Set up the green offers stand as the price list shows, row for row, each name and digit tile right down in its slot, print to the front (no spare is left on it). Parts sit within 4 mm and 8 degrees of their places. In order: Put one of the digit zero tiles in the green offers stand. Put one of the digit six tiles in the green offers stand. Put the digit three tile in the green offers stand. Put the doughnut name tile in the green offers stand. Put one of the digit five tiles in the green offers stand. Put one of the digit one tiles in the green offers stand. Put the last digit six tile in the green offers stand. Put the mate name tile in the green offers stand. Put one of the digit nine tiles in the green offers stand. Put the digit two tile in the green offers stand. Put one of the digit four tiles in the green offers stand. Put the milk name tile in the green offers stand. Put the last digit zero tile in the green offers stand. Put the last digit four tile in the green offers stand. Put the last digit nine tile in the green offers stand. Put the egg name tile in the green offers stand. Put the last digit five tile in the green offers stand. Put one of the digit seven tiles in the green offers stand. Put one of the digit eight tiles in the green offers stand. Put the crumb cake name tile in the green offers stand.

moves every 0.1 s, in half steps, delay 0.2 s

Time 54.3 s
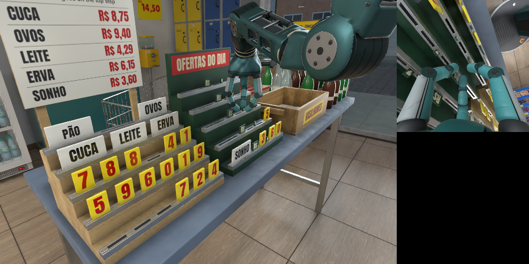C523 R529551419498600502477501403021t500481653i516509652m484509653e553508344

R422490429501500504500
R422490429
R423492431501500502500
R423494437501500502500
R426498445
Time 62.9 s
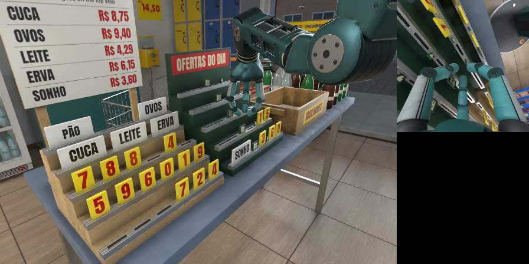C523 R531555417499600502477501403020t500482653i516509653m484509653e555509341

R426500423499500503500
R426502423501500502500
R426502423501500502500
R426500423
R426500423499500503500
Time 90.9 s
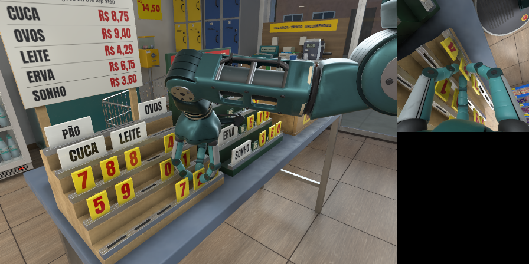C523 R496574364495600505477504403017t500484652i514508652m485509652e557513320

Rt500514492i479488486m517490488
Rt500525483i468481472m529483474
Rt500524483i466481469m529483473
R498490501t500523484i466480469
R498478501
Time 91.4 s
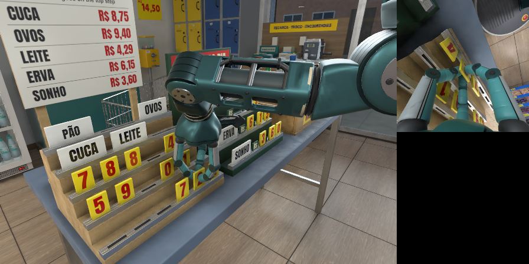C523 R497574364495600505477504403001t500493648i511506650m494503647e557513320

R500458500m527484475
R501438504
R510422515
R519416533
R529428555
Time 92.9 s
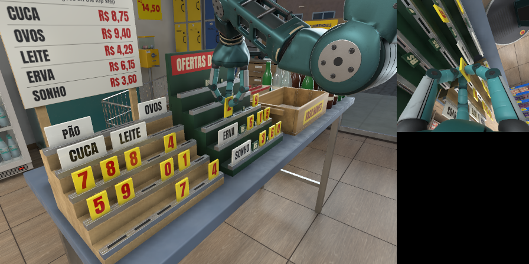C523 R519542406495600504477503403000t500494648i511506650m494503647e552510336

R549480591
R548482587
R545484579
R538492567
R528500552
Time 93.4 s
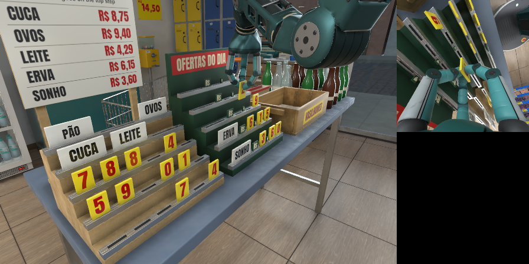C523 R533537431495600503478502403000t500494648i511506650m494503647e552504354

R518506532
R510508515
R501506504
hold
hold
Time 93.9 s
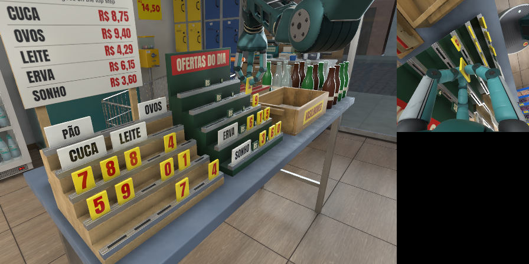C523 R540537443495600503477502403000t500494648i511506650m494503647e554499363

R500500500
R500502500
R500514500497502497500
R500526500494502496500
R498536501493502494500
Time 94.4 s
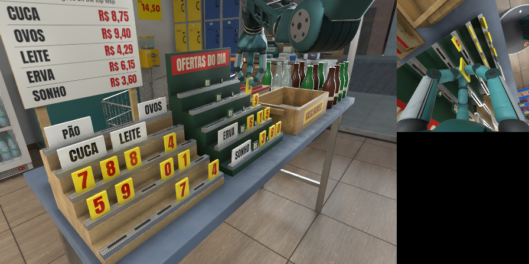C523 R539538443495600504477503403000t500494648i511506650m494503647e554499362

R500542500
R500538500497500499500
R502530499499500498500
R501518502
R500514500
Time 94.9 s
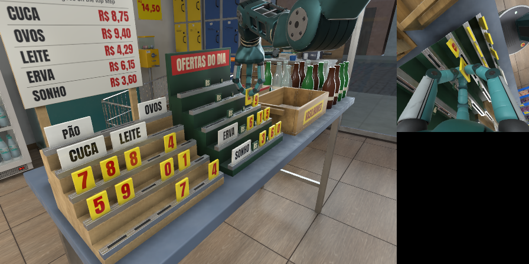C523 R539547443499600499476499403000t500494648i511506650m494503647e553498363

R500512500
R499512498
hold
hold
hold
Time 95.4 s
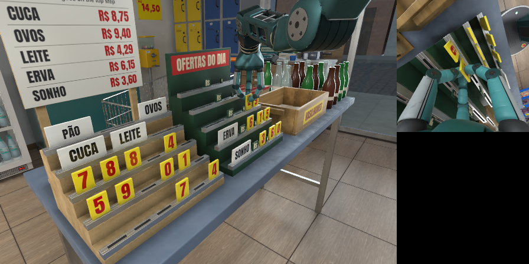C523 R540552443500600499476499403000t500494648i511506650m494503647e553499363

R500506500
R500510500t500521485i466480470
R500508500t500514490i473485479m520489484
R500504500t500500499i490494494m504498498
Rt500489504i503502502m491505505
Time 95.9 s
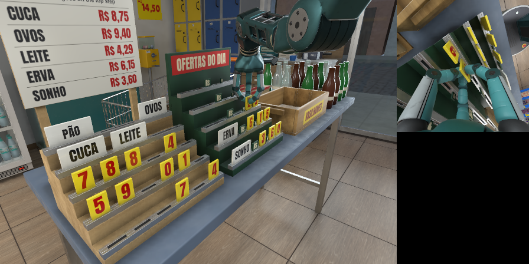C523 R539553443500600500476500403000t500494648i511506650m494503647e553499363

Rt500488504i505503502m490506505
Rt500488504i506503502m489506505
Rt500494502
Rt500499501i502501501m498501501
R500498500
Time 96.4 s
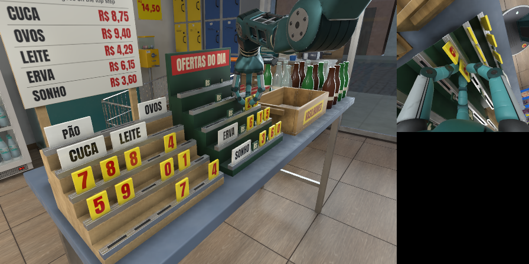C523 R539553443500600500476500403020t500481652i516509652m485509652e553499363

R500490500t500502500i499500500
R500478500
R499464496
R494454489
R483466466
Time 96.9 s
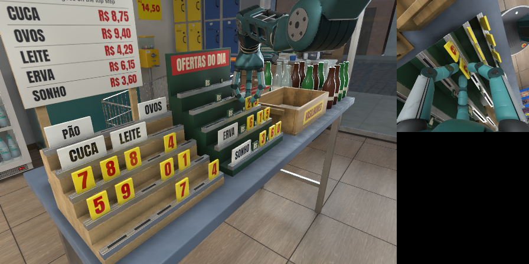C523 R539550443500600500476500403021t500482653i516509653m484509653e553499363

R472486442
R462504422501500502500
R456512412
R455518408501498502500
R455522408501498502500
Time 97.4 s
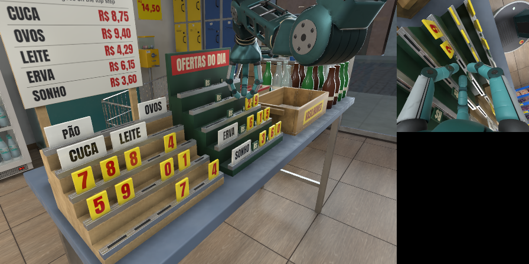C523 R533545429499600501476500403021t500482653i516509653m484509653e552504354

R456522410501500504500
R456522410501500504500
R455522408501500504500
R455520408501500504500
R454522411501498502500
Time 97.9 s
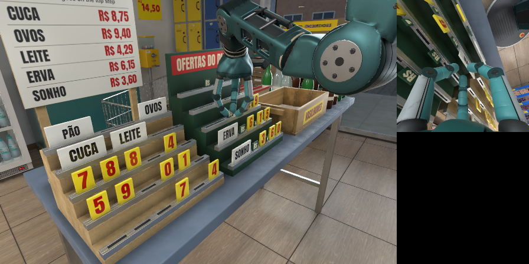C523 R520551404497600503477502403021t500482653i516509653m484509653e554511334

R454524412501498502500
R458530417
R464536428
R474542448
R484542468
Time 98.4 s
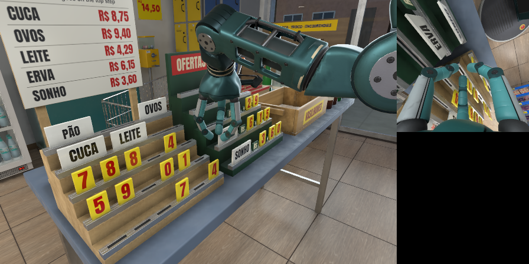C523 R508558380495600505477504403021t500482653i516509653m484509653e559513322

R492534484
R498522494
R500510500
hold
hold
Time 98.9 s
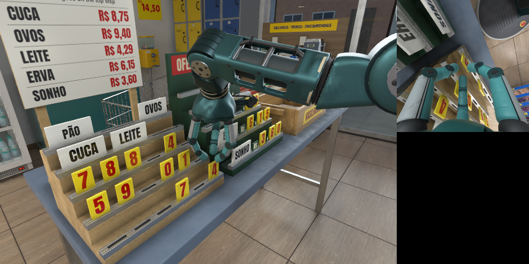C523 R505566373495600505477503403021t500482653i516509653m484509653e561513319

R500512500
R500526500
R500532500
R500530500t500504500i497498500m503498500
R498520501t500504498i495497497m505497497
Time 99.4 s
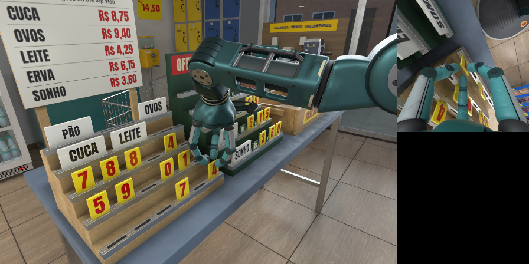C523 R505570373495600504477503403021t500482653i516509653m484509653e561513319

R498510501t500513494i484491491m516491491
R500504500t500503499i497498499m504498499
Rt500508497i490494495m510494495
Rt500513493i481489488m516491489
Rt500522486i471483477m527485478
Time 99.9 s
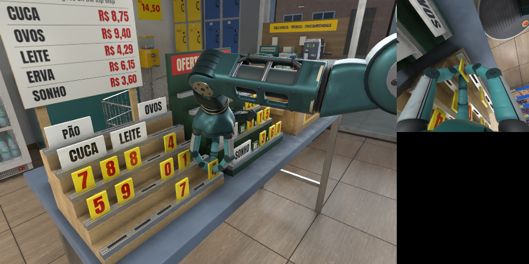C523 R505574373495600504477503403007t500489650i512507651m491505650e561513319

Rt500524483i466480469m529483473
R498494501t500523483i465480467m529483473
R498486501i465480468
R498470501
R501450502t500522484i465480468m529484474
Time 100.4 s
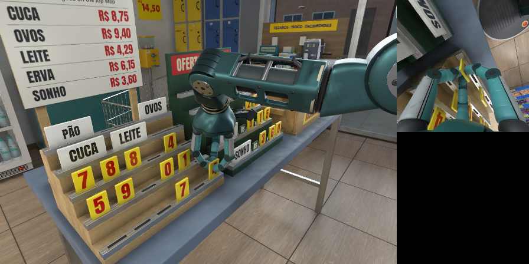C523 R505573373495600504477503403000t500494648i511506650m494503648e561513319

R507436514
R517430534t500523483i465480469m529483473
R527434554
R537446570
R541454581
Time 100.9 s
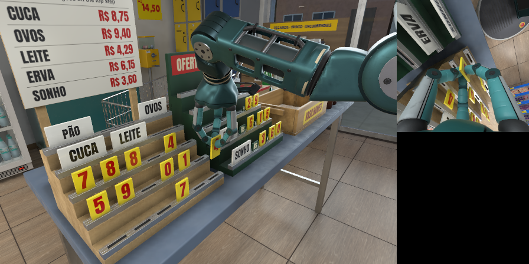C523 R508558378494600504477503403000t500494648i511506650m495503648e560513320

R544460584
R544462584
R542464585
R542464585
R545464586
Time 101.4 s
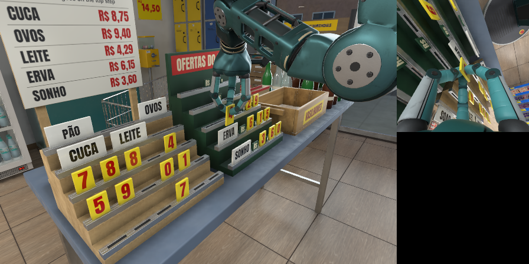C523 R519546401494600504478503403000t500494648i511506650m495503648e555512330

R540466583501500497500
R535470581
R523480573
R510492560
R501500542
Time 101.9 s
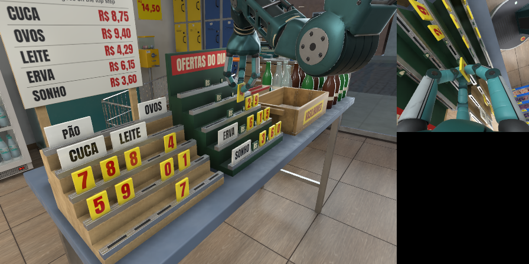C523 R530537424495600504478503403000t500494648i511506650m495503648e552507347

R495504526
R493504511
R495502504
hold
hold
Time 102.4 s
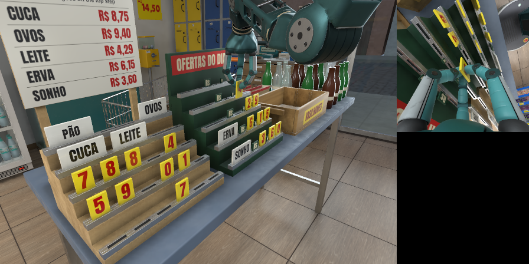C523 R529537433496600504478503403000t500494648i511506650m495503648e550503355

R499512498497502499500
R500526500495502498500
R500538500492500496500
R500542500
R500538500497500499500
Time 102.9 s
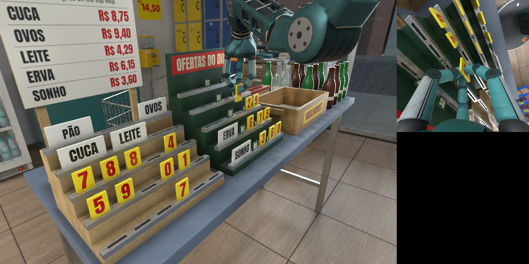C523 R529541433497600502477501403000t500494648i511506650m495503648e550503355

R500530500
R500520500
R499514498
R500510500
R500510500
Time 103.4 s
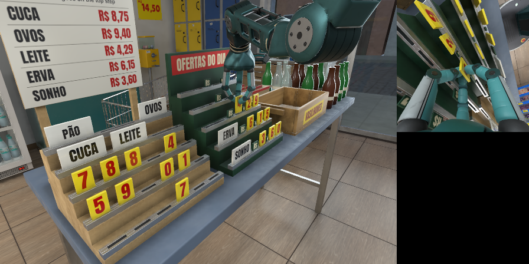C523 R529550432498600499477499403000t500494648i511506650m495503648e550503355

hold
R500502500
hold
hold
R500506500
R500510500t500522484i466480470
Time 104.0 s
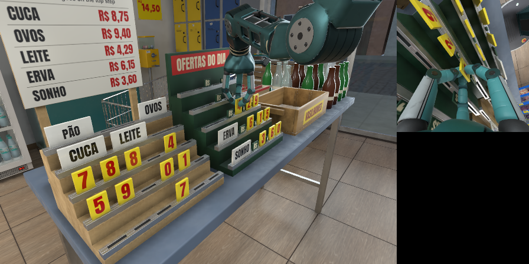C523 R529552432498600499477499403000t500494648i511506650m495503648e550503355

R500508500t500515490i473484480m521488483
R500504500t500500499i490494494m504497497
Rt500489504i504502502m491505504
Rt500488504i505503502m489506504
Rt500488504i506503502m489507504
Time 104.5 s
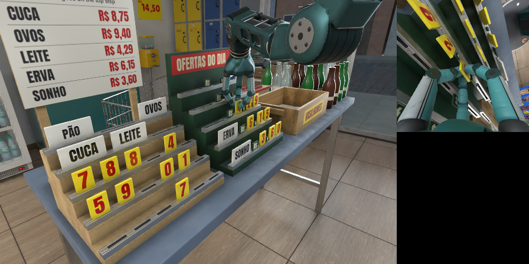C523 R529553433498600499477499403002t500492649i511506651m494504648e550503355

Rt500495501
Rt500499500i501501500m498501501
R500498500t500501500
R499490498t500501500m501499500
R499478498
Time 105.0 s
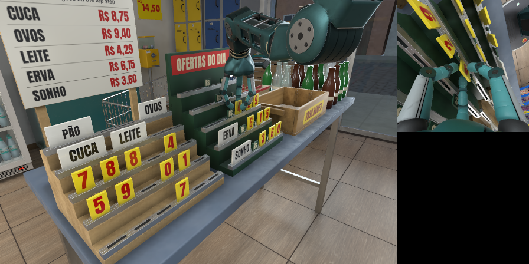C523 R529553433498600499477499403022t500481653i517510653m483510653e550503355

R497464497
R492452495
R473458478
R451470461
R435482445
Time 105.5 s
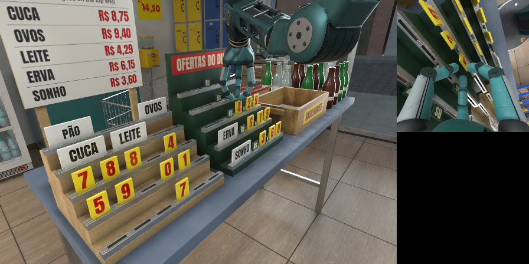C523 R528546432498600500477499403021t500481653i516509652m484509653e550503355

R426490438500500500500
R422496435503500501500
R420498436
R420498436501500502500
R423498437501500502500
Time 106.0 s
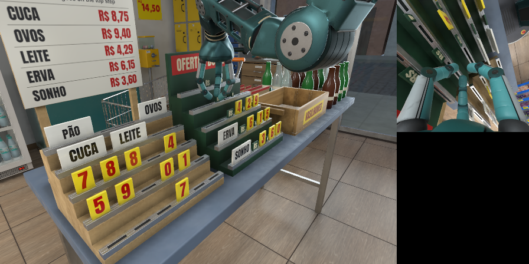C523 R509541415497600501477501403021t500481653i516509652m484509653e544505348

R423496437501500502500
R420496436501500502500
R420498436503500501500
R420498436503500501500
R420496436
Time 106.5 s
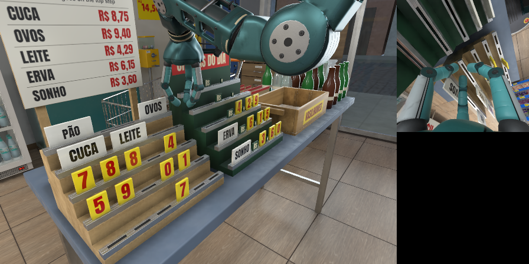C523 R487540397496600503477502403021t500481653i516509652m484509653e536504341

R423496437501498502500
R426498440
R432502444
R445506456
R460510466
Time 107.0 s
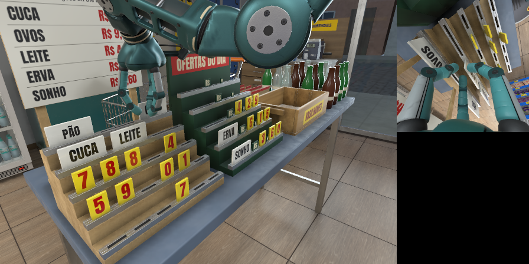C523 R466539380495600505478504403021t500481653i516509652m484509653e524501335

R475512479
R488512492
R497508497
hold
hold
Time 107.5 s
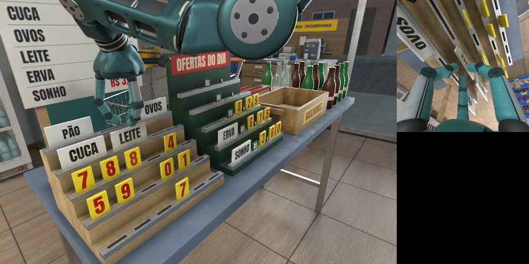C523 R458542373495600505477504403021t500481653i516509652m484509653e518498333

hold
R500512500
R500526500
R502532499
R500530500t500503500i498499500m503498500
R500522500t500504498i496498498m504497498
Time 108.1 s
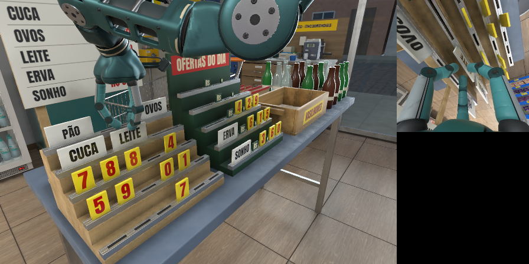C523 R458545373495600505478504403021t500481653i516509652m484509653e519498332

R500510500t500514493i483490490m517490490
R500504500t500502500i498499500m502499500
Rt500507497i491495495m510494495
Rt500516491i477487484m521488484
Rt500526481i466480469m532481470
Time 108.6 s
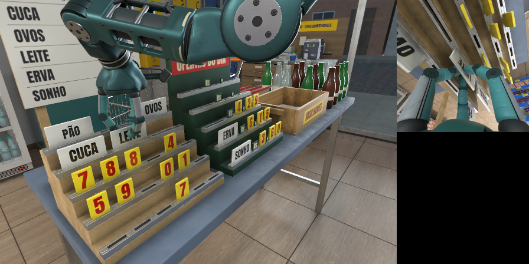C523 R458550373495600505478504403006t500489649i511506650m491505649e519498332

R500496500t500522484m529483472
R500486500t500521485i465480468
R501470502t500521485i466480469m528484474
R501454502m528484475
R509446507i467481471m529483473
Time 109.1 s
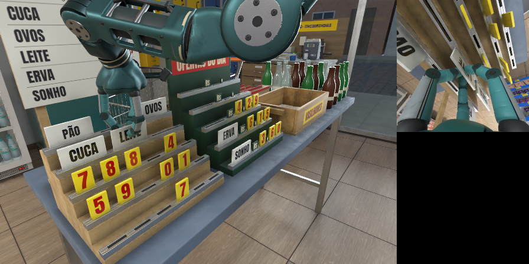C523 R458549373495600505478503403000t500494647i511506650m494503648e519498332

R526446518
R547456534
R565470548
R576484555
R579496558
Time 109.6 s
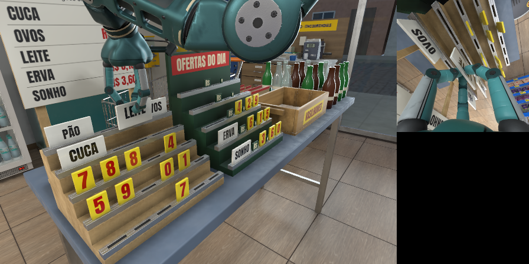C523 R463536377495600505478504403000t500494647i511506650m495503648e521499334

R579500558
R579500558
R579500558
R579502558499502498500
R576502555
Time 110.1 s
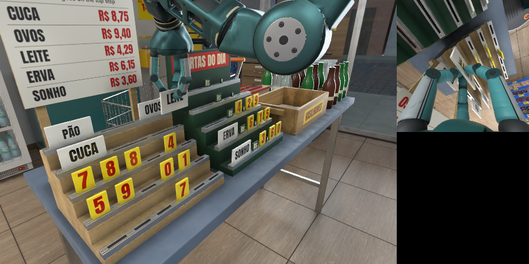C523 R485534393495600505478503403000t500494647i511506650m495503648e533504339

R570504551
R559506544
R547510534
R532512522
R518512513
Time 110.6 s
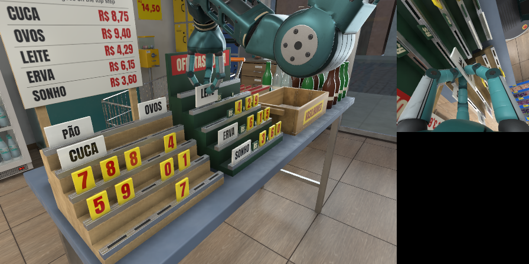C523 R505535408495600504477503403000t500494647i511506650m495503648e542506343

R508510505
hold
hold
hold
R497514499497500499500
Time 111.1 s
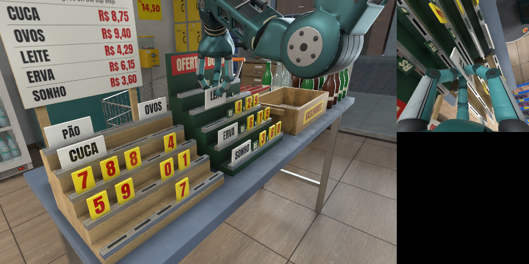C523 R510537411495600504477503403000t500494647i511506650m495503648e545506343

R497528499495500498500
R498538501494500496500
R498542501495502498500
R500536500
R502528499500500500500
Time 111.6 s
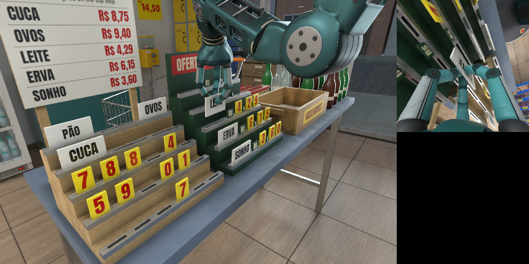C523 R509544411498600500477500403000t500494647i511506650m495503648e545506344

R502520499
R500514500
R500512500
R500510500
R500506500
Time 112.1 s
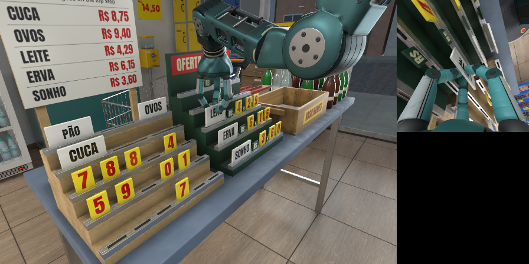C523 R509551411498600500476499403000t500494647i511506650m495503648e545507343

hold
hold
R499506498
R499510498
R500508500t500514491i474485481m521488483
R500504500t500499500i491495495m504497497
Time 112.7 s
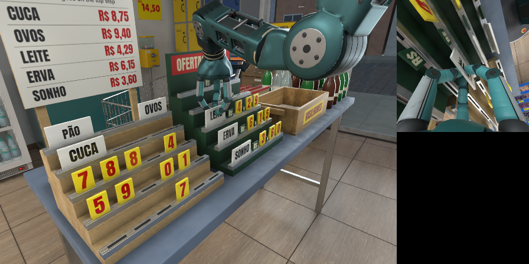C523 R509552411498600500476499403000t500494647i511506650m495503648e546507342

Rt500489505i504502502m491505504
Rt500488505i505503503m489506505
Rt500489505i506503503m488507505
Rt500495502
Rt500499500i501501500m498501500
